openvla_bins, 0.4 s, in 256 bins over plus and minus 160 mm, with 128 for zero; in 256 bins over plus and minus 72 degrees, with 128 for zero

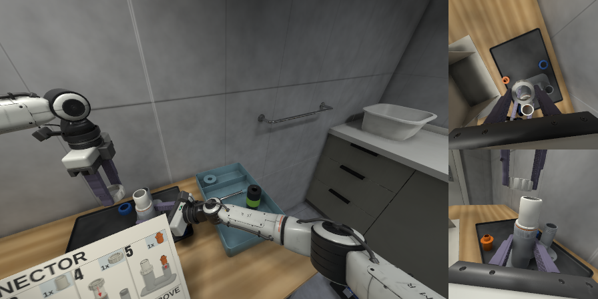R -271 230 562, -94 18 30, 17 -52 84, 51. L -329 126 476, 0 85 53, -22 -51 83, 60. Base. Camera 567, 0 -85 -53

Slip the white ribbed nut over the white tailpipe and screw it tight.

128 128 128 128 128 128 59 174 113 134 128 122 124 107 128 128 128
